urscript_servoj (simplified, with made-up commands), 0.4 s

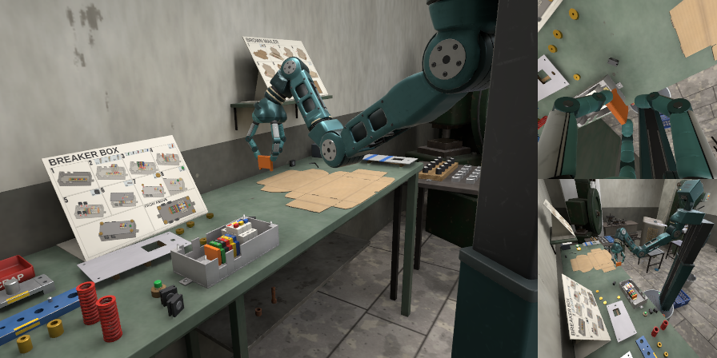R joints -18 52 91 34 -110 158, 547 228 224, -7 8 -99, -45 -89 -4, 43, tips 0 -33 152, 18 11 148, -30 18 152. Torso joints 674. Base. Camera -438 470 433, 94 -22 -27, -25 -97 -6
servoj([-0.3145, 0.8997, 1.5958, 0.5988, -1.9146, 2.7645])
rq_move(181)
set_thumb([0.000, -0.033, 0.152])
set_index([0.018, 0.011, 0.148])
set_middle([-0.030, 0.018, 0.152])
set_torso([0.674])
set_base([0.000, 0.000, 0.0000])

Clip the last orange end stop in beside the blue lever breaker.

servoj([-0.3563, 0.8386, 1.6458, 0.5787, -1.8953, 2.7731])
rq_move(207)
set_thumb([0.000, -0.023, 0.149])
set_index([0.018, 0.010, 0.148])
set_middle([-0.017, 0.011, 0.148])
set_base([0.000, 0.000, -0.0003])
